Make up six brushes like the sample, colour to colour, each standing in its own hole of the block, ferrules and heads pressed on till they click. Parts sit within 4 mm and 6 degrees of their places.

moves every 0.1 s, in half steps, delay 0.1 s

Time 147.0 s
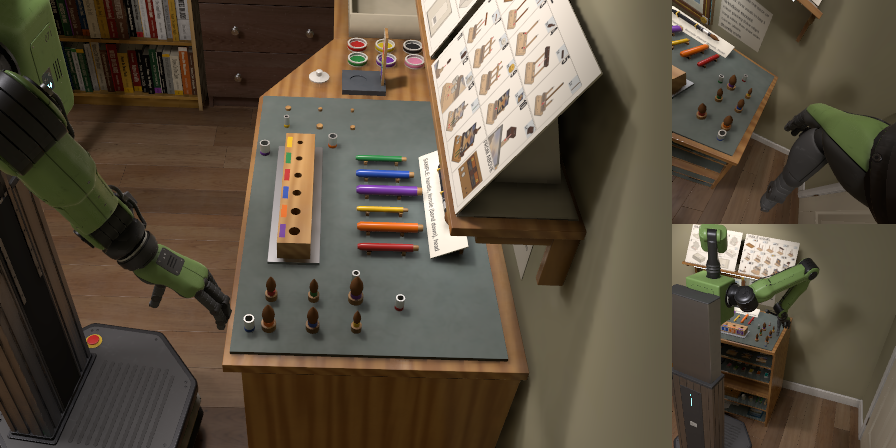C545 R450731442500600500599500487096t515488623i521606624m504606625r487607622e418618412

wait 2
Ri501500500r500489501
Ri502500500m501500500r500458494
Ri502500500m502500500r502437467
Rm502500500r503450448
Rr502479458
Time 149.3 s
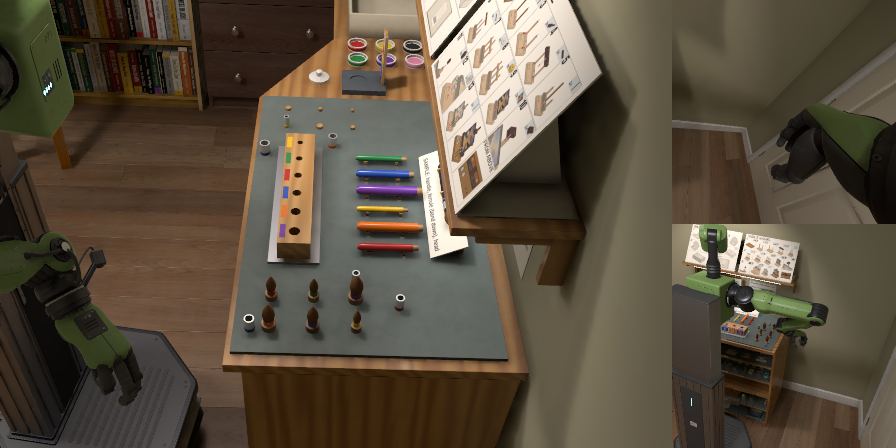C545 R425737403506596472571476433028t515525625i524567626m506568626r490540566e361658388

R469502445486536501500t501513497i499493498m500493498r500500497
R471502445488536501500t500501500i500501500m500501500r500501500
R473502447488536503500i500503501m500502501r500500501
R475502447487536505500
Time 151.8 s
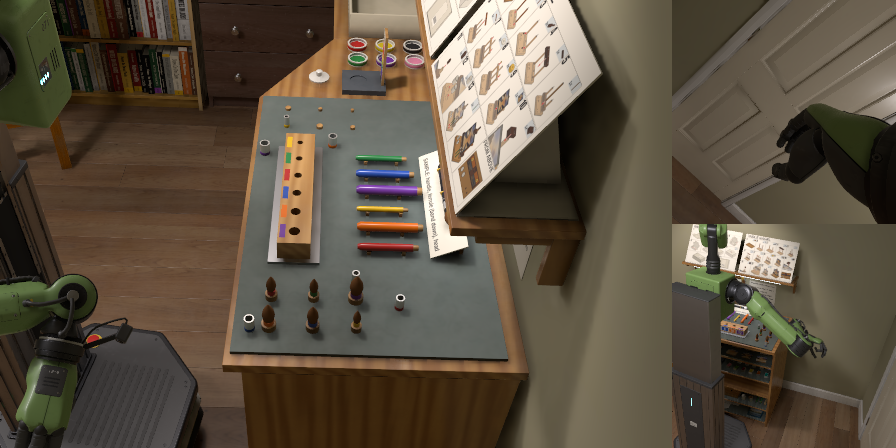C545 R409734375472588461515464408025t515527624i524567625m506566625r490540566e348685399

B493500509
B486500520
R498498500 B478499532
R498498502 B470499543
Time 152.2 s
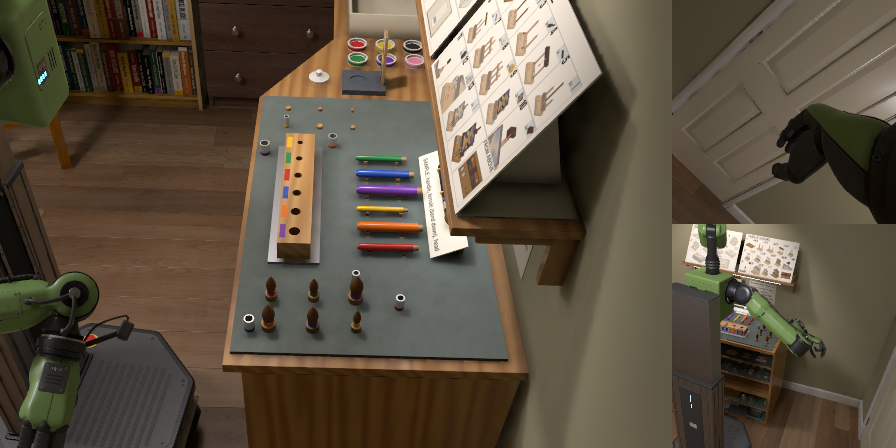C545 R411734377473588460519464409025t515527624i524567625m506566625r490540566e349685399

R500498502 B464498551
B458498559
B453497566
B449497572
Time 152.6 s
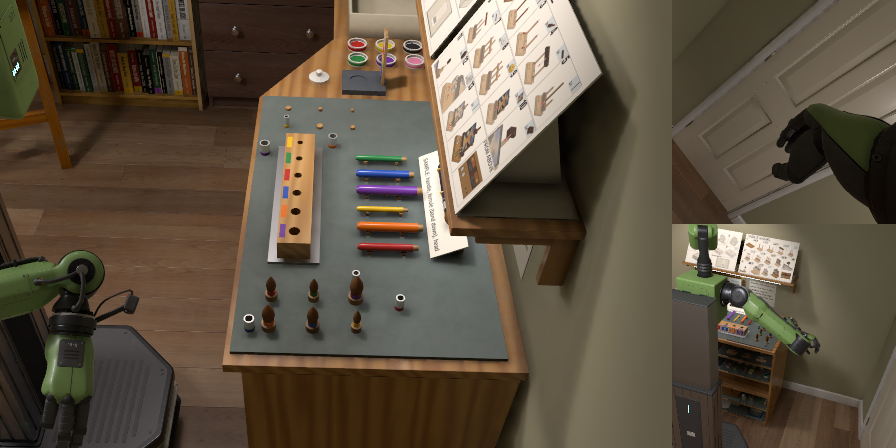C545 R416734389480588457533464413025t515527624i524567625m506566625r490540566e352685400

B446496577
B443496580
R500500500 B442496581
R500500500 B441495581
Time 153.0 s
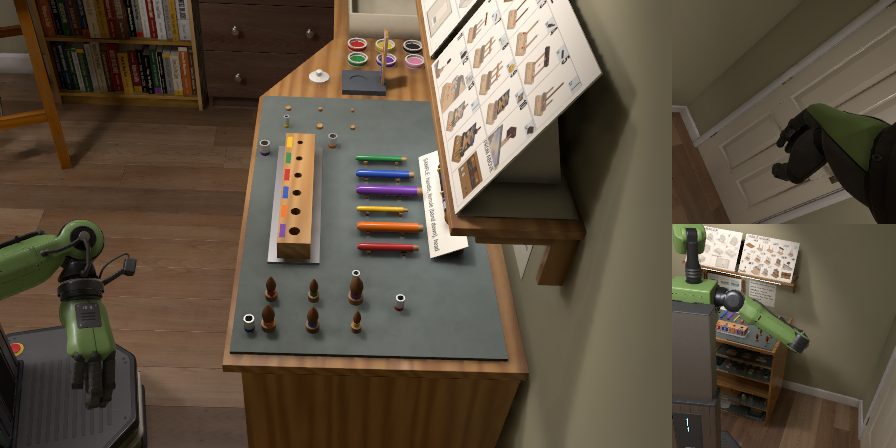C545 R420734406490588453552464422025t515527624i524567625m506566625r490540566e355685403

B442495581
B445496577
B448496572
B452496567
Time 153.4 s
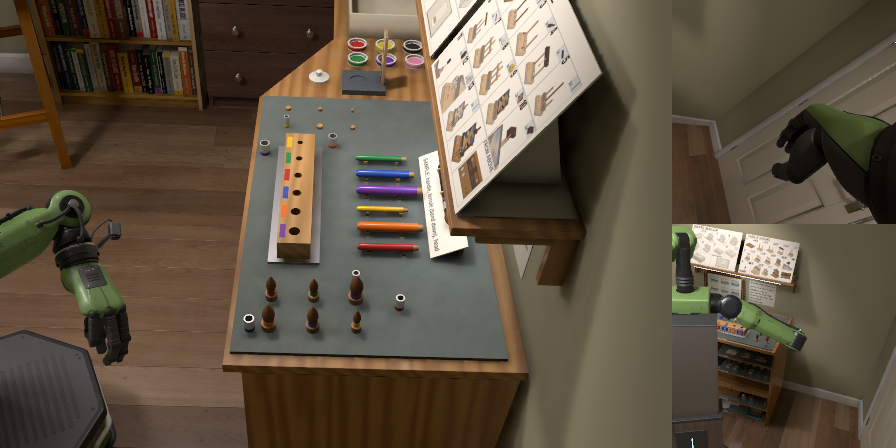C545 R420734425502588452569464437025t515527624i524567625m506566625r490540566e358685407

B456497560
B462497552
B468498544
B475498533
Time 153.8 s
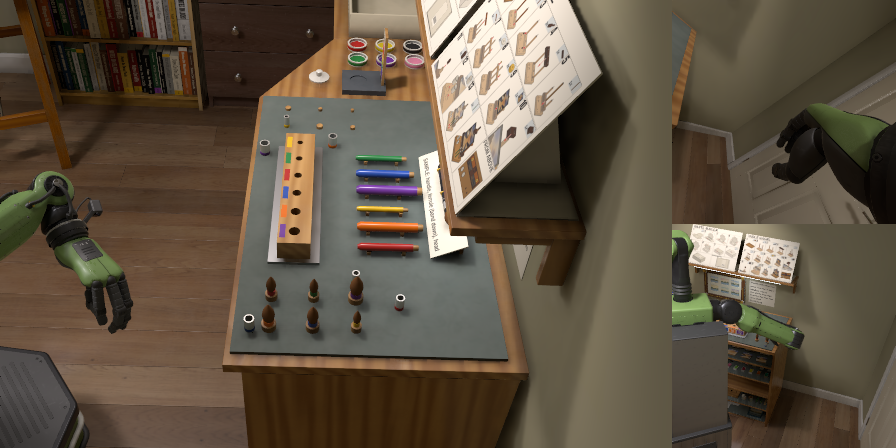C545 R418734437509588453578464448025t515527624i524567625m506566625r490540566e359685409

R502502500 B483499522
B491499513
hold
B506499502
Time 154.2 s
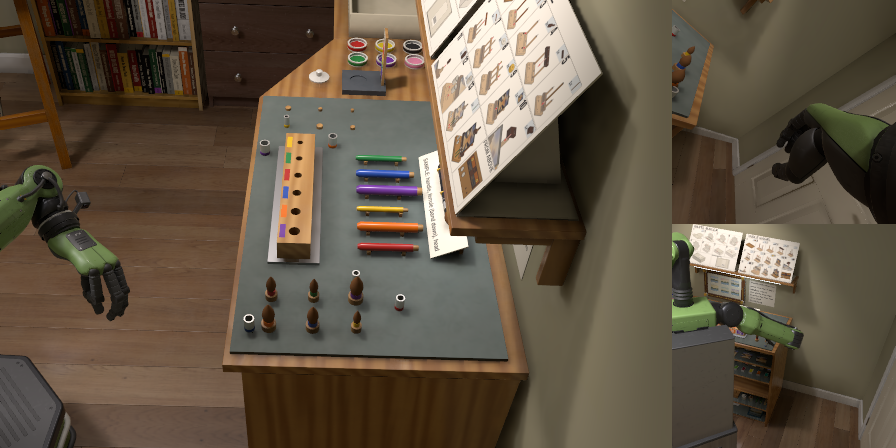C545 R416734442513588454581464454025t515527624i524567625m506566625r490540566e359685409

B514499502
B521499504
B528500506
B535500506
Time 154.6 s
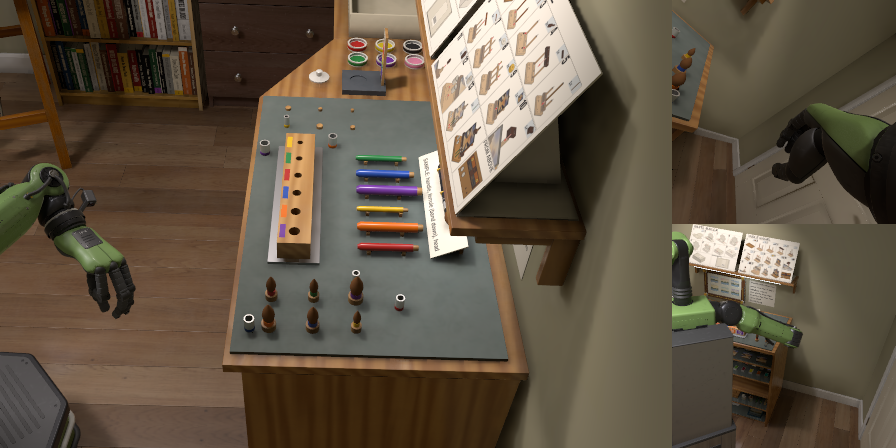C545 R419734444512588454581464454025t515527624i524567625m506566625r490540566e362685412

B541500506
B547500504
R500500500 B553500504
B558500503
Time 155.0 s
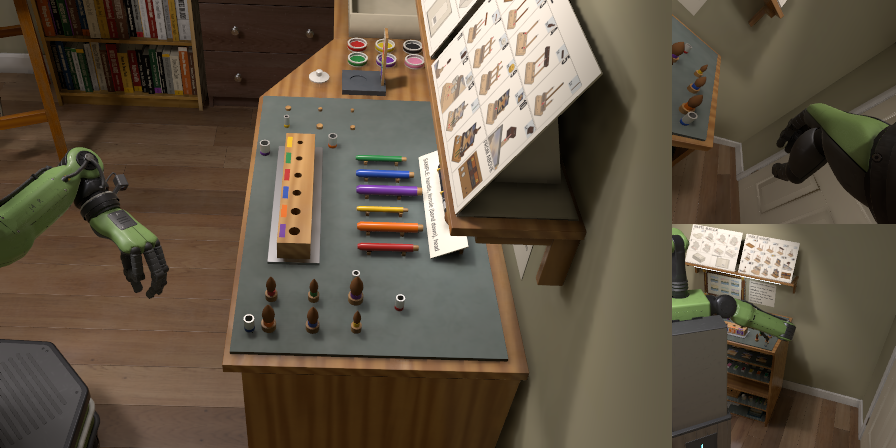C545 R433734458512588454581464454025t515527624i524567625m506566625r490540566e379685427

B562500503
B567501503
B569501503
B572501502
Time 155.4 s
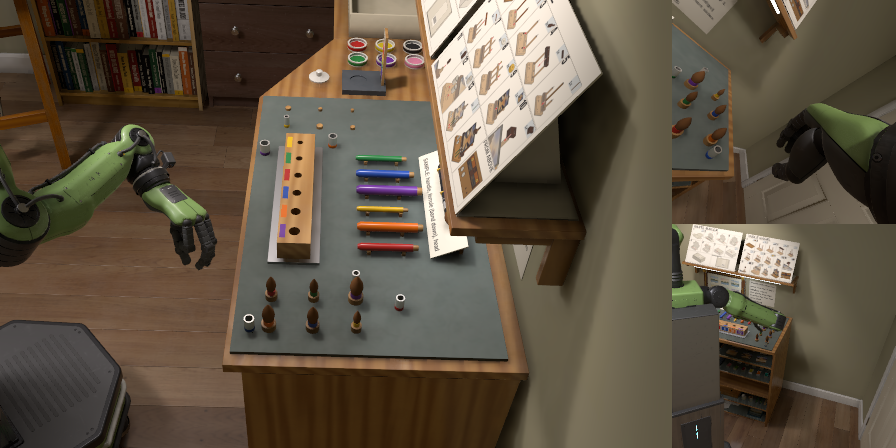C545 R453734476513588454581464454025t515527624i524567625m506566625r490540566e399685447

B573501500
B575501500
B575501499
B574501498
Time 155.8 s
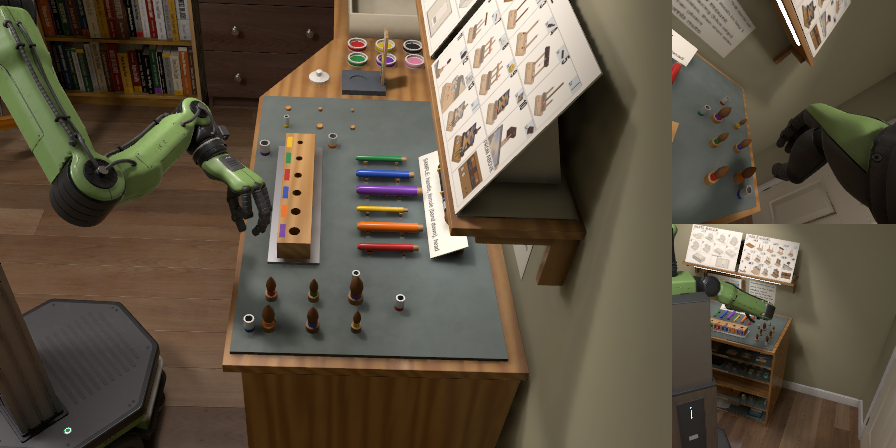C545 R476734498513588454581464454025t515527624i524567625m506566625r490540566e422685468

B572501498
B570500498
B568500497
B564500498
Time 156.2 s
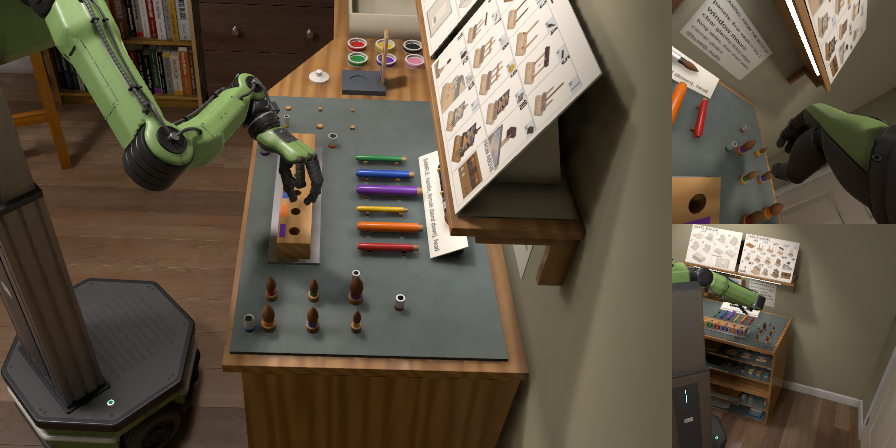C545 R498734518512588454581464454025t515527624i524567625m506566625r490540566e443685488

B560500499
B555500499
B550500499
B544500500
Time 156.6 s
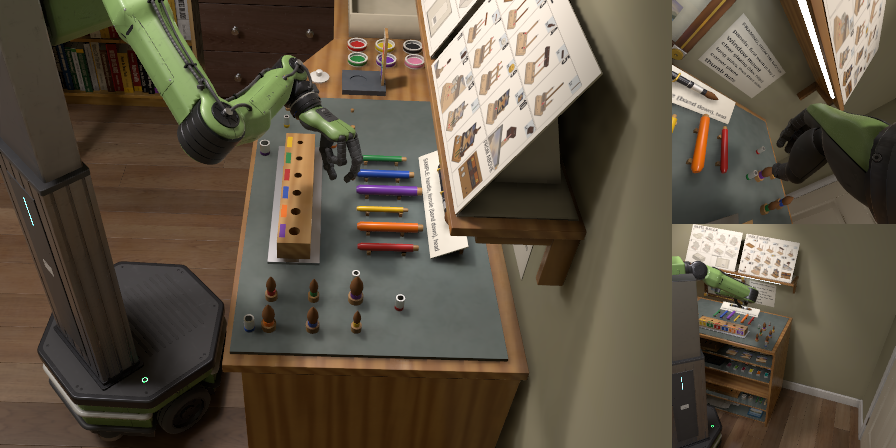C545 R516734535512588453581464454025t515527624i524567625m506566625r490540566e460685504

B538500500
B531500499
B524500499
B517500500
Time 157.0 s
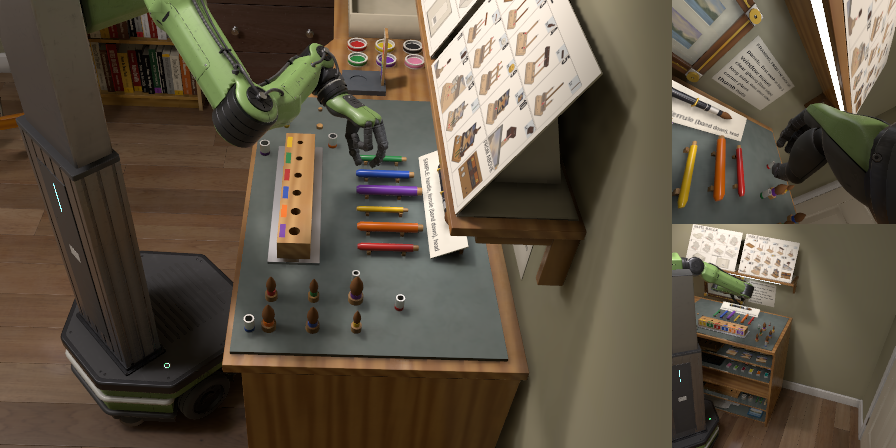C545 R526734545512588453581464454025t515527624i524567625m506566625r490540566e469685512

B509500500
hold
hold
R506510497506510501500
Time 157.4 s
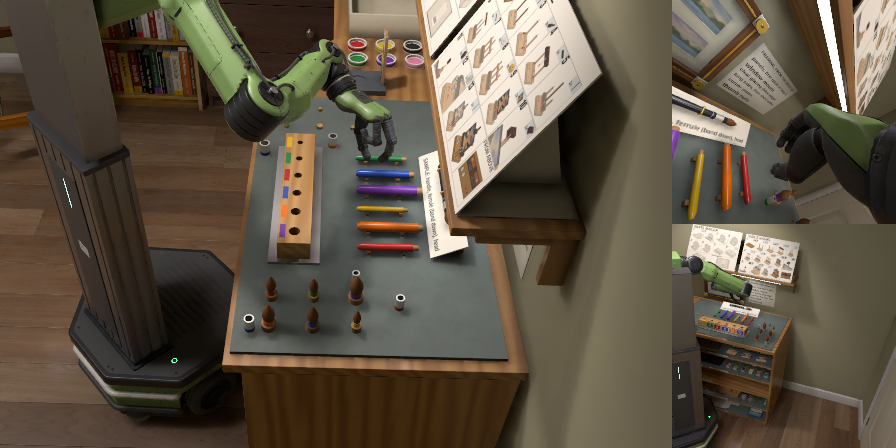C545 R529734548512588453581464454025t515527624i524567625m506566625r490540566e472685515

R516524498510522499500
R524536500514530499500
R526540502516534499500
R524544500516534499500
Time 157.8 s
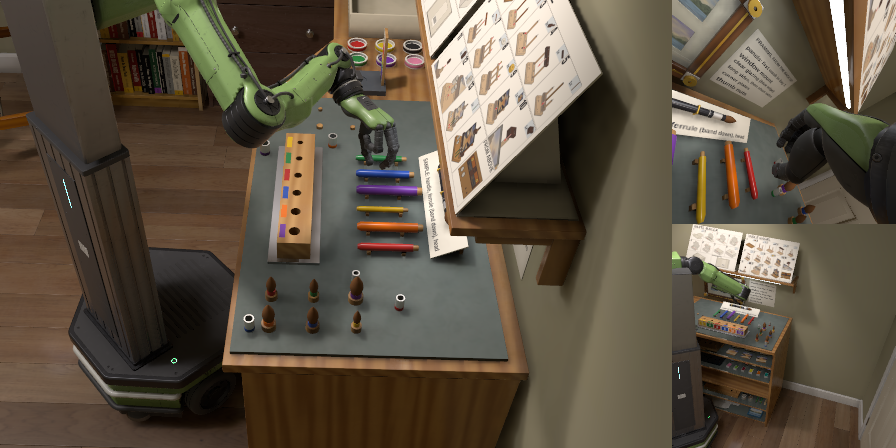C545 R531738547506590458574467441025t515527624i524567625m506566625r490540566e471692519

R524544500516536499500
R524542502514536499500
R524542504514536499500
R522542504512536499500
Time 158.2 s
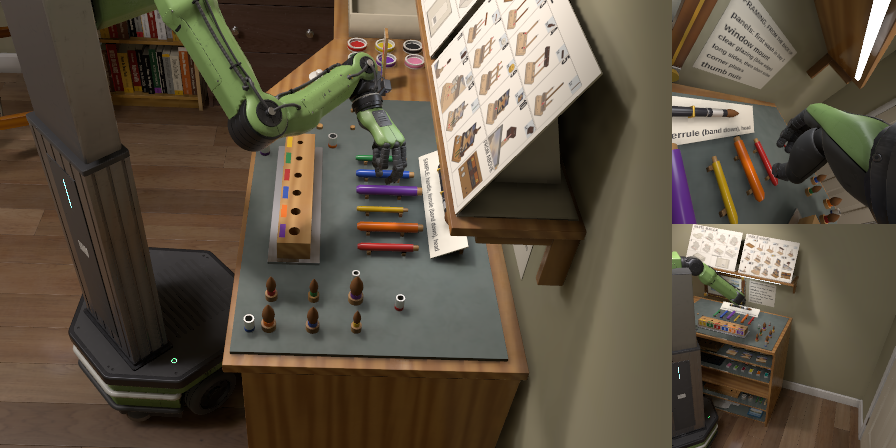C545 R537749548496595470553476418025t515527624i524567625m506566625r490540566e472704533

R520542506512536499500
R517538508510538499500
R515538509510538499500
R511536513508538501500
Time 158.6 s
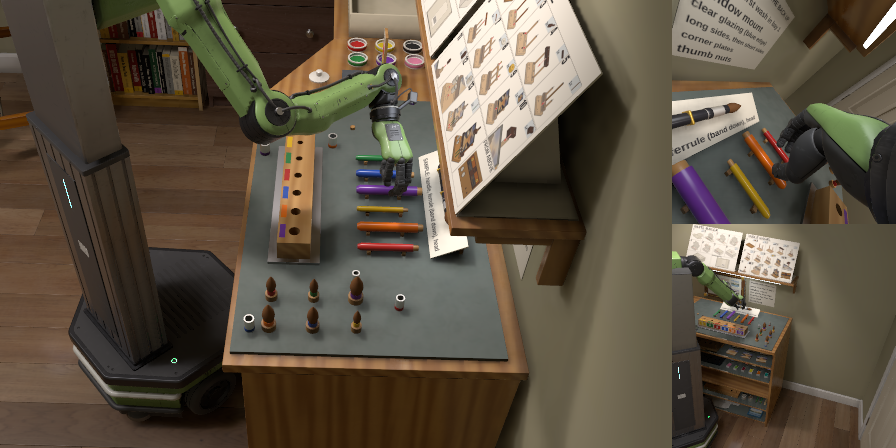C545 R541758549489597480528483405025t515527624i524567625m506566625r490540566e477709545

R507536515508536503500
R503534512506530503500
R501530510504522500500
R499522506502514500500
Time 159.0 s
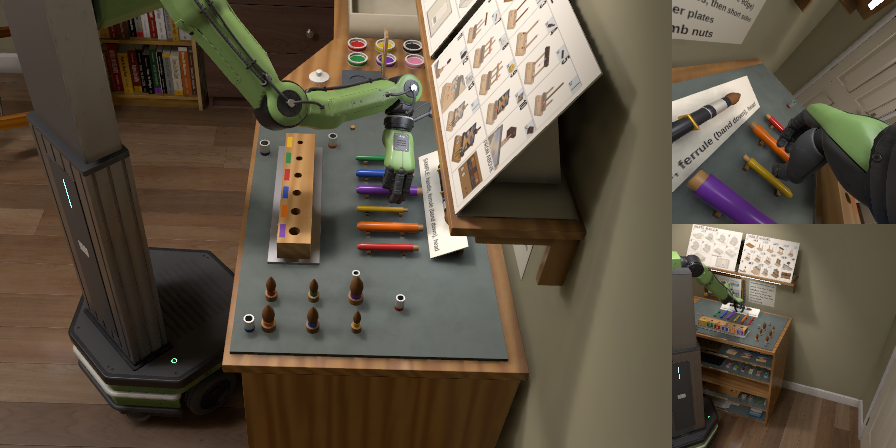C545 R542766553483598488505488401025t515527624i524567625m506566625r490540566e481709556

R500514502502508500500
R500508502
hold
hold
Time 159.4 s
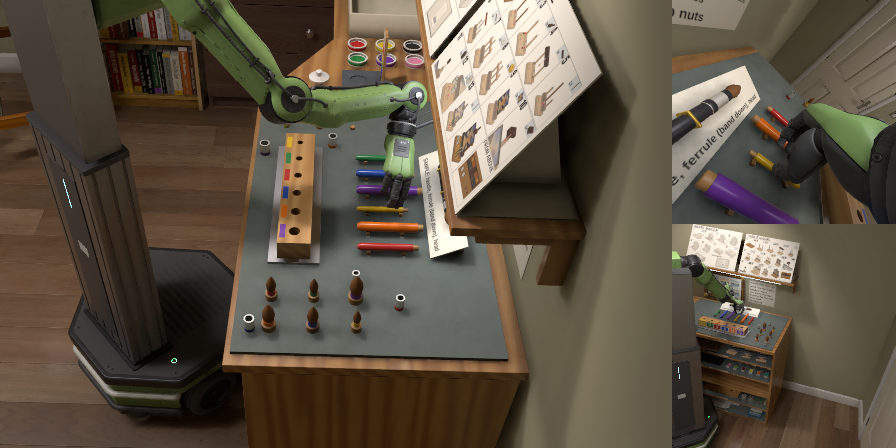C545 R542768553483598490499490401025t515527624i524567625m506566625r490540566e482709558

hold
R500500500
hold
hold
R502500502
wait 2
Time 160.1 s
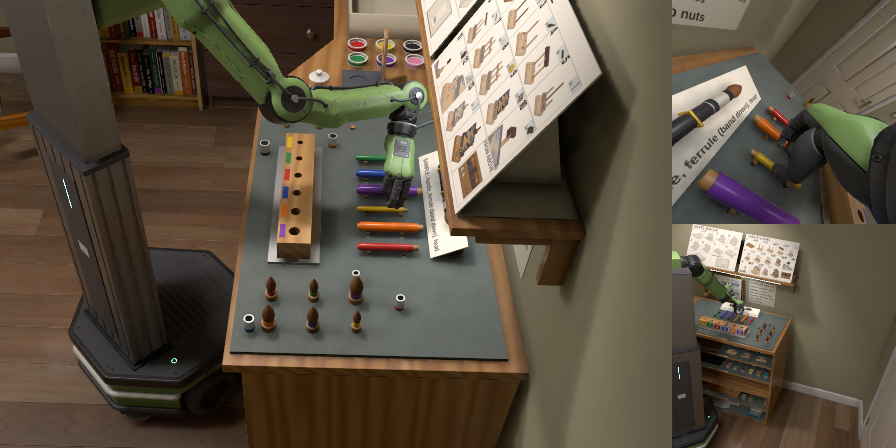C545 R542769553483598490500490401025t515527624i524567625m506566625r490540566e482709558

hold
R500520500502500500500
R500538502504498500500t500502500i500498500m500498500
R500540502506498501500t500505499m500497499
R502528502t500502500i500498500m500498500
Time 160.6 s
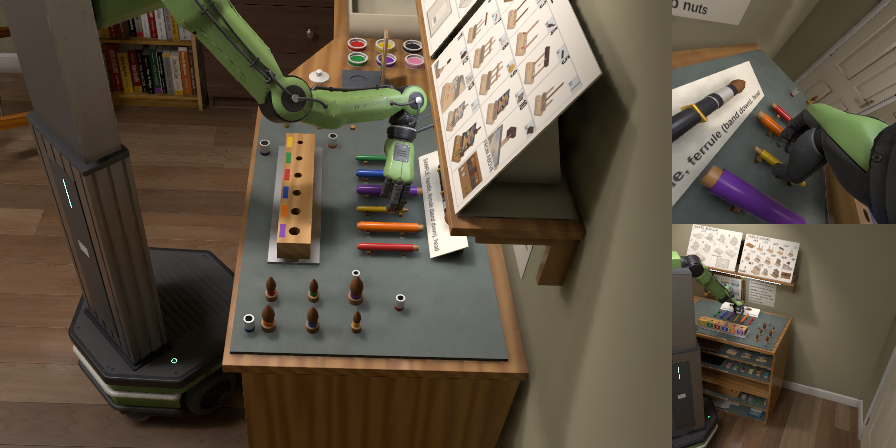C545 R542773554483598492500492400024t515527624i524566625m506566625r490540566e482710559

R500514500t501505499i500497499m500497499r500500499
R498504500t500498500i500499500m500501500r500501500
Rt500499500m500501500r500500501
Rt500501501i500498501m500497501r500500501
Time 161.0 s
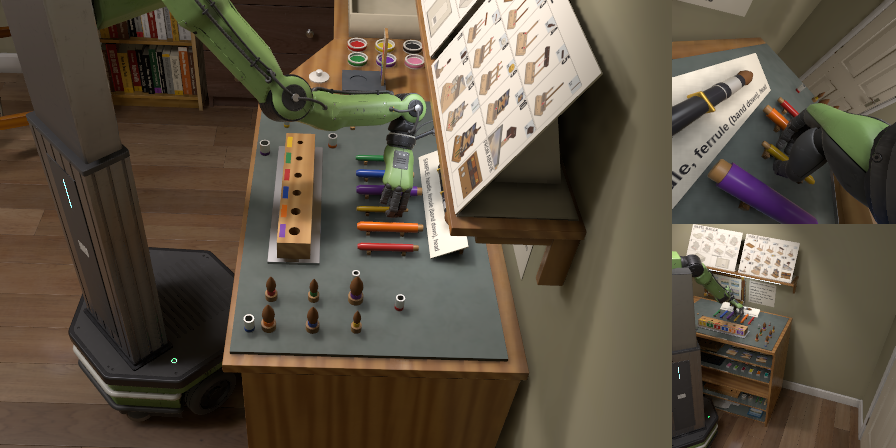C545 R542776554483598493501493400018t515530624i524563625m506564625r490540566e482710560

Ri500496500
Rt500504500i500495500m500495500
Rt500505500i500494500m500494500
R500500500i500495500m500494500
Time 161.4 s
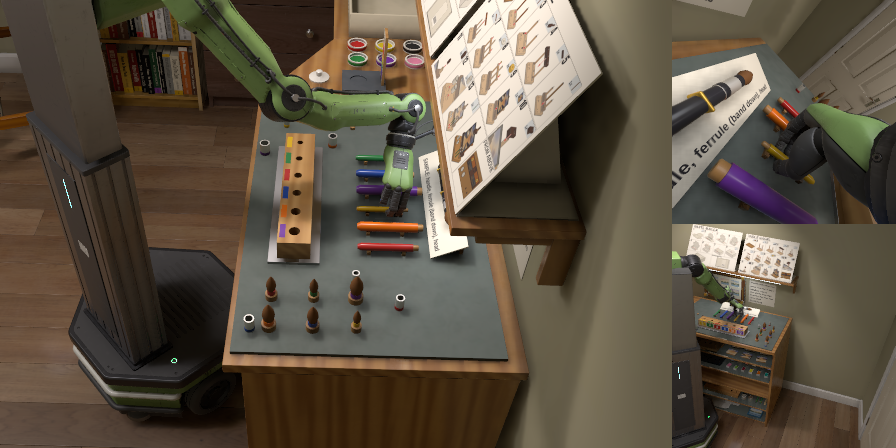C545 R542776554483598493501493400012t515533624i524559626m506559626r490540566e482710560

Rt500501500i500498500m500499500
Rt501507497i499497498m500498497r500500499
Rt501514495i499494497m500495496r500500497
Rt502518494i498492497m500492496
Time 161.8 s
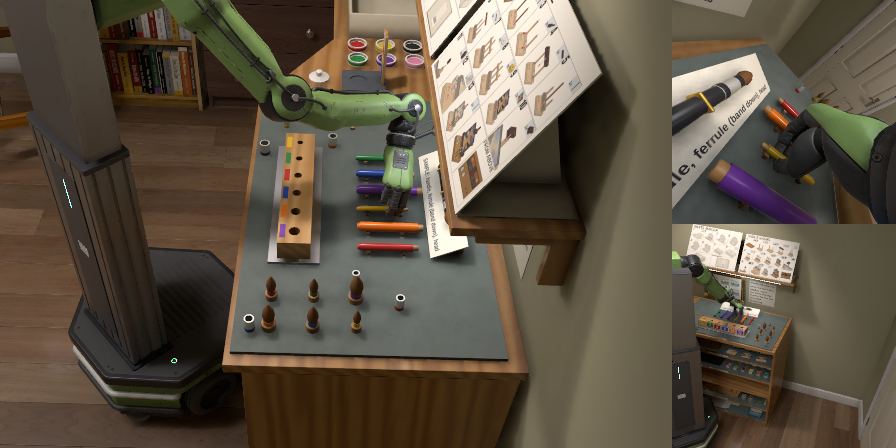C545 R542776554483598493501493400009t515534624i524558625m506558625r490540566e482710560

Rt501516494r500500497
Rr500500497
Rr500500497
Ri499491497r500500497
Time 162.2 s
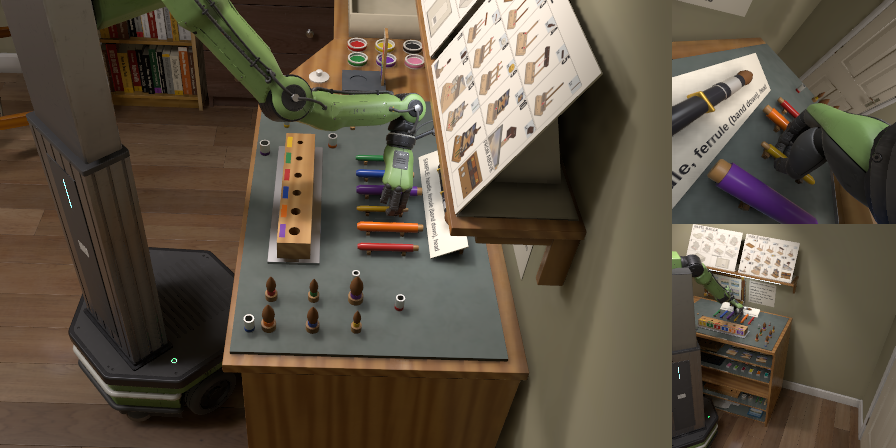C545 R542776554483598493501493400007t515535624i523558625m507557625r490540562e482710560

R500496500
R500472502496500500500r500501497
R500448504494498499500
R494442518497490494500
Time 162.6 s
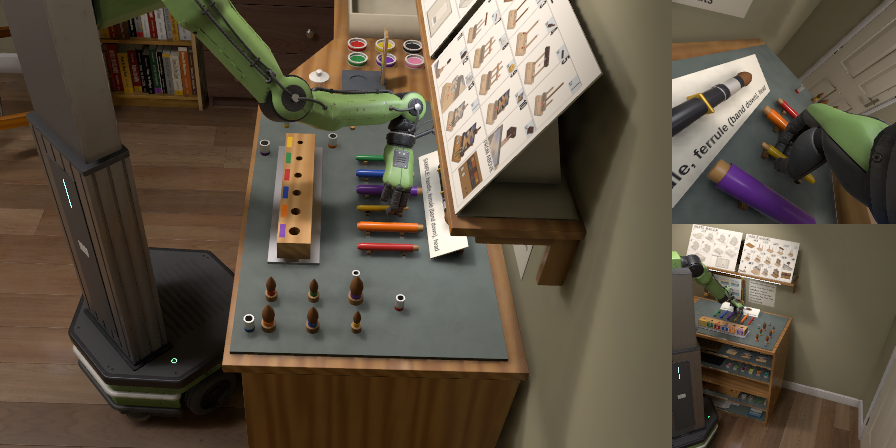C545 R542773554483598492501492400007t515535624i524557625m507557625r490541558e482710558

R487450531499478486500t502516495i498492497r500501498
R478462540504472480500
R476472544508470479500
R474482546510470479500
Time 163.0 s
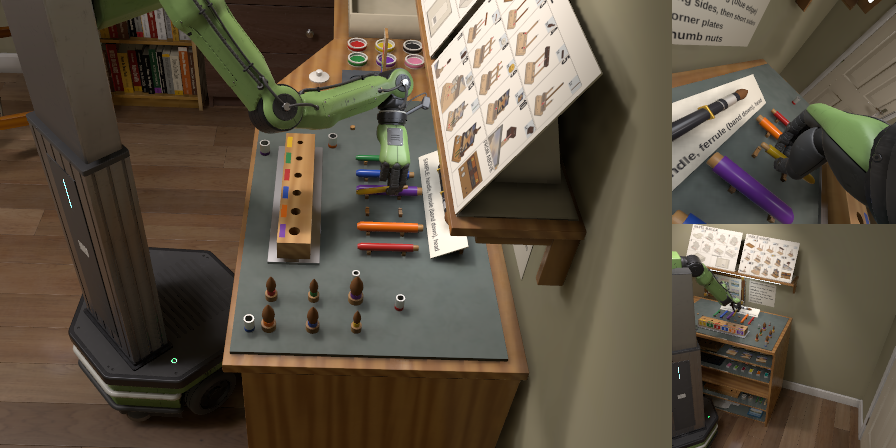C545 R540763560495599491515491402007t515535624i524557625m507557625r490542556e474713549

R474486544512468481500
R474490542514468481500
R476492542516470481500
R474492542518470482500
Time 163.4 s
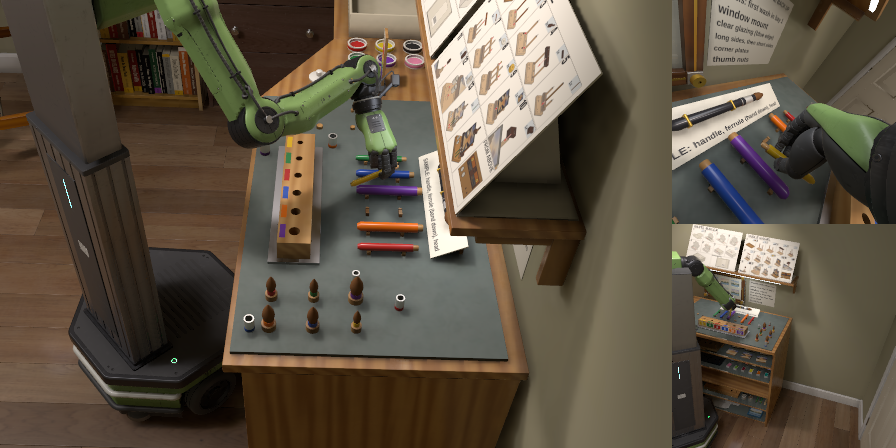C545 R536760568509600499534495406007t515535624i524557625m507557625r490542556e468714542

R474494540518470482500
R474496538520470484500
R474496538522470484500
R475496536521470486500
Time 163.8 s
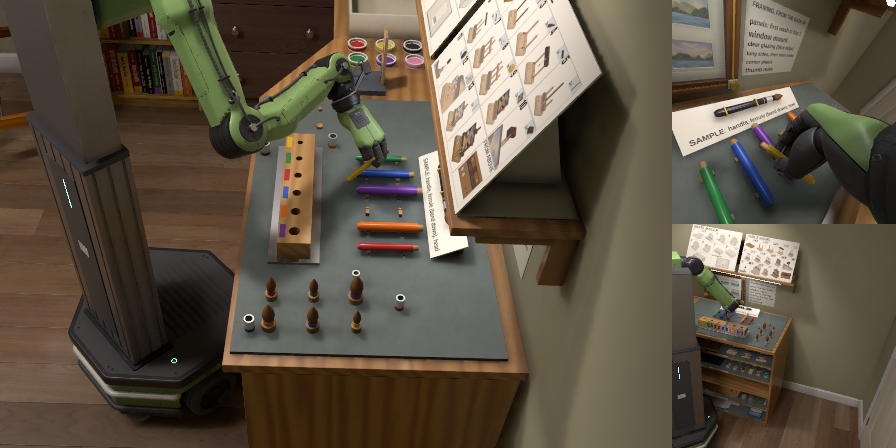C545 R531758578522596517556502417007t515535624i524557625m507557625r490542556e459712531

R475496534521470486500
R477498534523470488500
R477498534523470490500
R479496534523470490500
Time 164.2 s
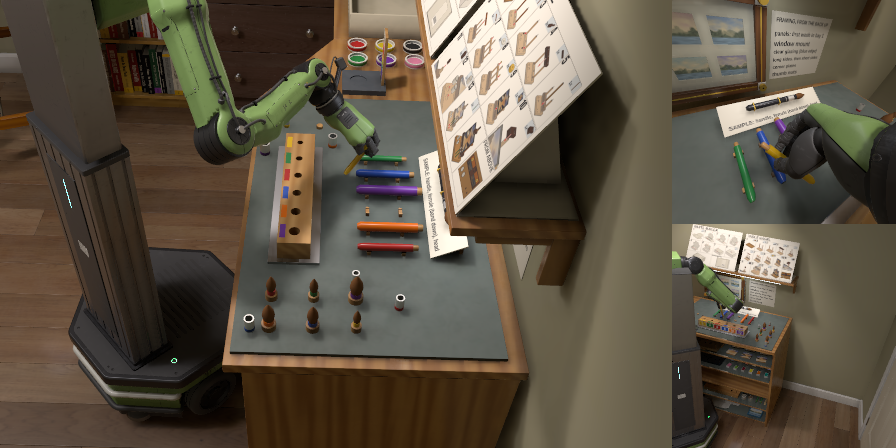C545 R526757586525589537573507432007t515535624i524557625m507557625r490542556e455706522

R479494532523468492500
R479494530523468494500
R481494528524468496500
R481494528524468496500
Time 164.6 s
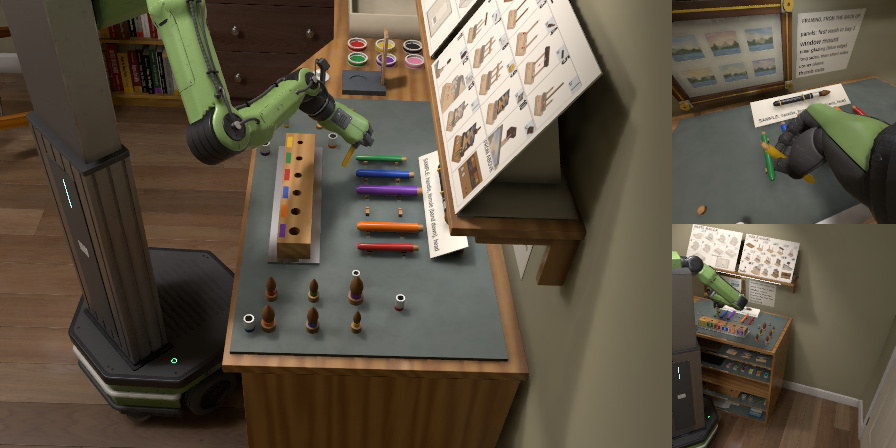C545 R522756594520580556587512452007t515535624i524557625m507557625r490542556e455698514

R481494528524468498500
R483490527524470500500
R484488525524468500500
R484488523524468500500
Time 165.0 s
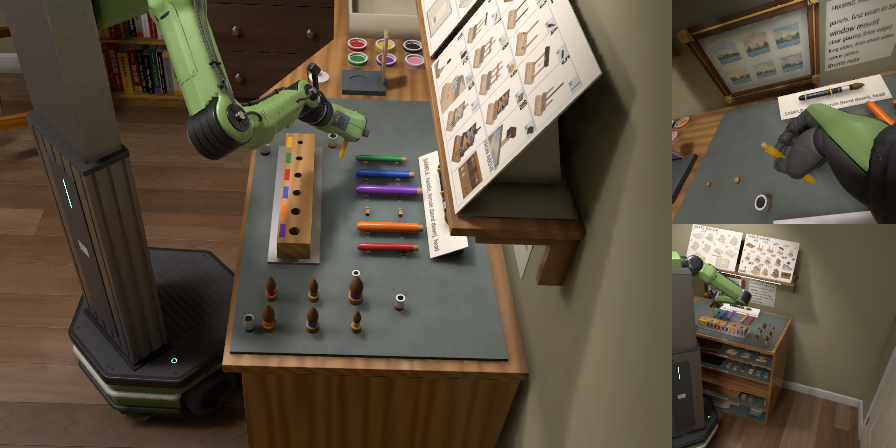C545 R518754599508570571595517473007t515535624i524557625m507557625r490542556e457692511

R482486520524468500500
R480484516524468500500
R481482512524468500500
R477480508524468500500
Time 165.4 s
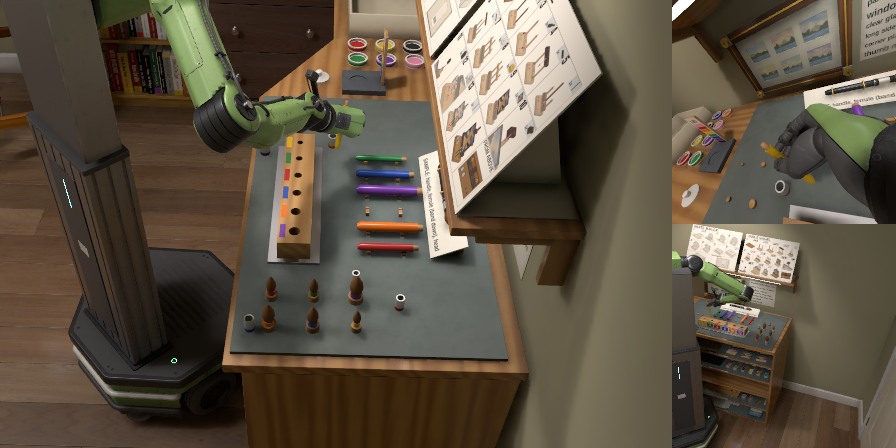C545 R513750604488555583598519502007t515535624i524557625m507557625r490542556e461685509

R473478506526470500500
R472476501526470498500
R466476497526470498500
R459478488528472499500
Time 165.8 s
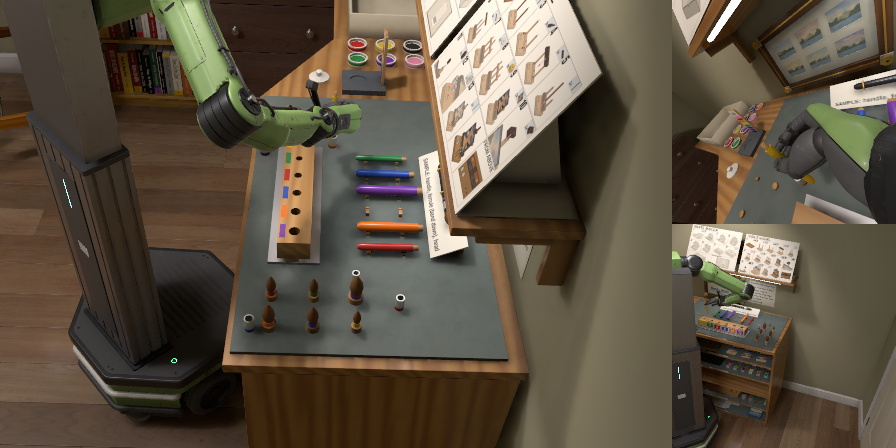C545 R507745605469540586595516527007t515535624i524557625m507557625r490542556e462683508

R450482481530474499500t503516494m499494497r500501500
R437494470531480495500
R431506463529488495500
R449514469520498496500
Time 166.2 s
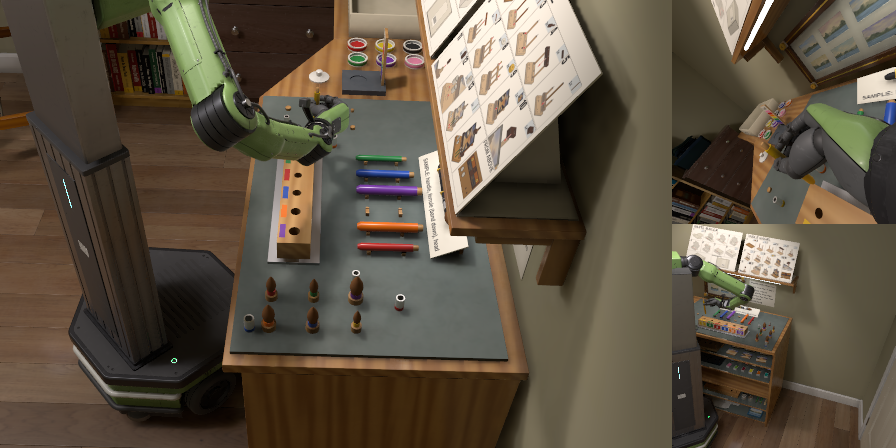C545 R495742601456522587589505544007t516535624i524557625m506557625r490543556e454687507

R473518483510504497500
R490514495502506498500
R498508500500504500500
hold
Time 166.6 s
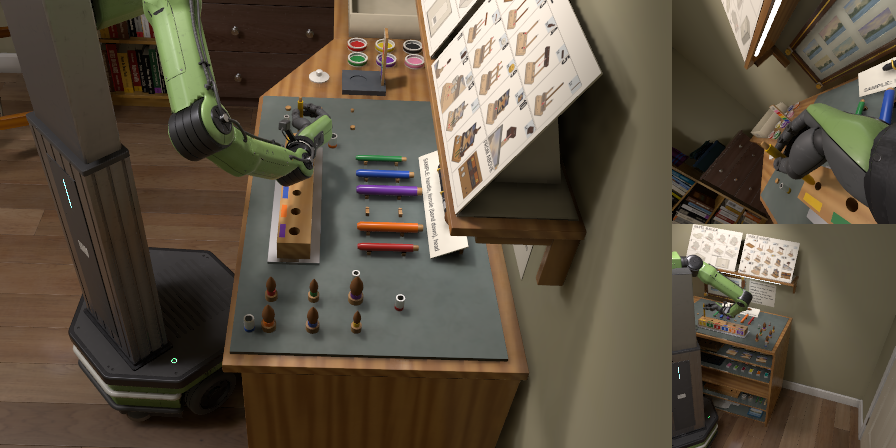C545 R489745597458517589591500542007t516535624i524557625m506557625r490543556e449691507

hold
R500500500
hold
R500502502
R500506500502504500500
